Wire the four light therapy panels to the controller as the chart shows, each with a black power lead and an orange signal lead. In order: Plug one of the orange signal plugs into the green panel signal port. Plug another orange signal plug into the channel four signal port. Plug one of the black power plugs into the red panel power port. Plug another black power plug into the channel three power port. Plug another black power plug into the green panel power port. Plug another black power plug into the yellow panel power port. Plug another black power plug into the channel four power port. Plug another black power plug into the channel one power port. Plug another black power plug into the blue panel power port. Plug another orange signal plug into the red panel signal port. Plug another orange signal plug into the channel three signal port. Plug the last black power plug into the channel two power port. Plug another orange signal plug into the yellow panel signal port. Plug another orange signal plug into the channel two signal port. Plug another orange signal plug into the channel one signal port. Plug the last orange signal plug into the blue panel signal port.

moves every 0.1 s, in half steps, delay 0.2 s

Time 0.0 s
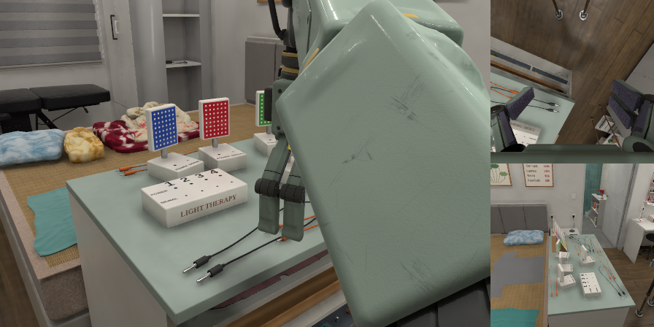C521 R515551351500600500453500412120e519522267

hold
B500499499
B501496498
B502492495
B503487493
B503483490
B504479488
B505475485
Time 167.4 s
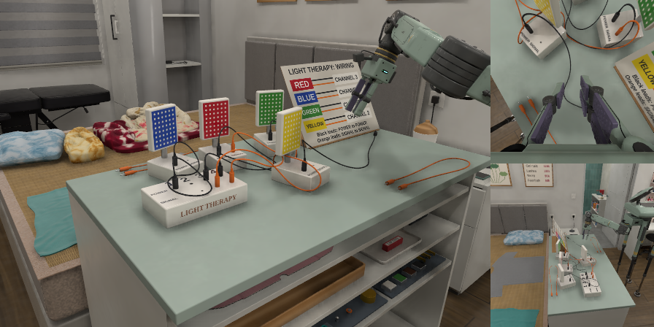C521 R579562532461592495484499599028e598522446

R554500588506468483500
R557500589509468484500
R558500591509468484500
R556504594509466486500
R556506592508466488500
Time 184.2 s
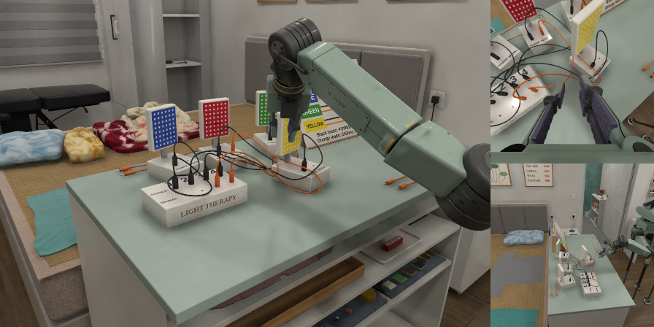C521 R521560463502581559600499498026e580554376

R605502547474532506500
R602504546477530507500e497456529
R601506544477532507500e500448528
R603512543478532509500e499452535
R605516542478532509500e504442537
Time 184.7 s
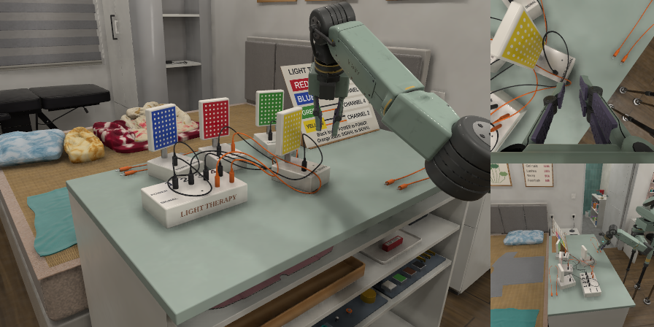C521 R548560476511593536595500470026e578545383

R602522541478532511500e505444541
R599526538481532512500
R598536536482532514500
R593546534482532514500
R582564528482530516500
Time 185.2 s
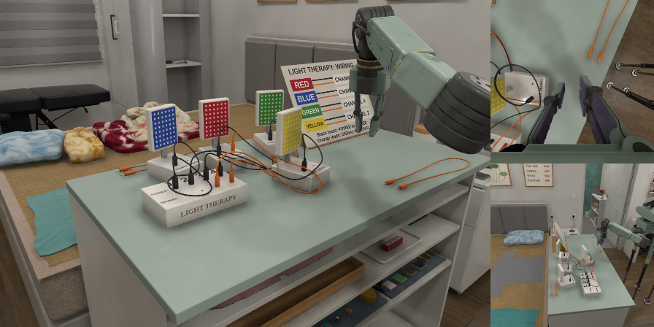C521 R575564487509599513583500444026e579532394

R566578521483530517500
R539570511488524513500
R517554506493516509500
R504528500497508503500
R500510500
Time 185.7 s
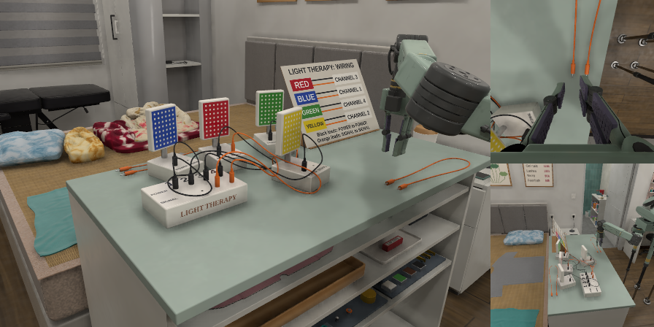C521 R594581494496600497564500423026e578531408

R500500500
hold
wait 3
R497500499
hold
hold
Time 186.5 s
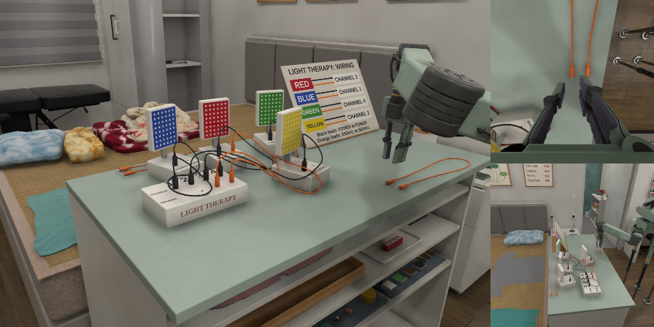C521 R595585494494600496562500421026e577532409

hold
R511528506
R521556515502498499500
R522570517501496497500
R516564513501496497500
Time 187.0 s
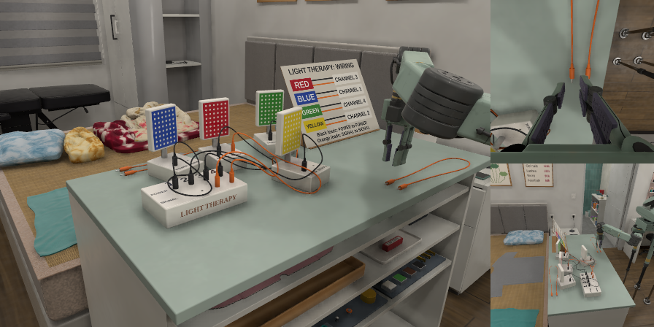C521 R596589495494600496562500421026e577533410

R509548507
R503528503
R502516499
R500508500
R500504500
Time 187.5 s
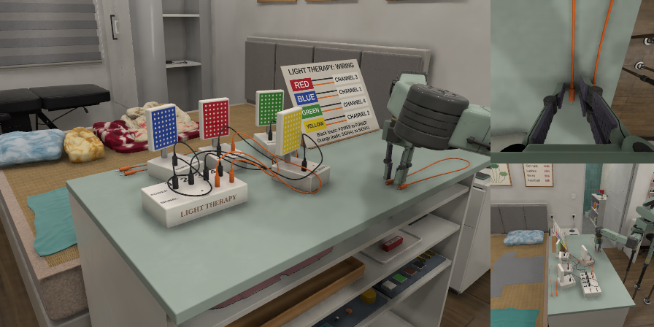C521 R599602497496600496564500423026e575539413

hold
R500500500500498500474
hold
R500500500500500500500
hold
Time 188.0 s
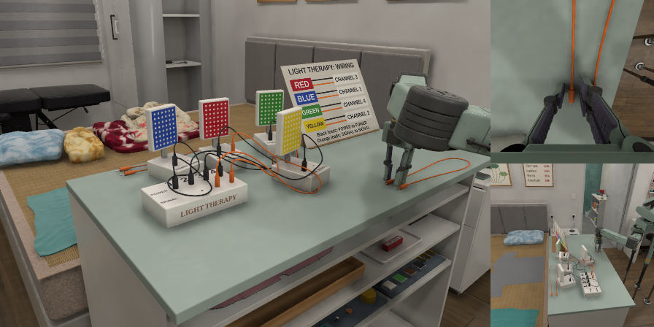C521 R599602497496600496564500423023e575540413

hold
hold
hold
hold
hold
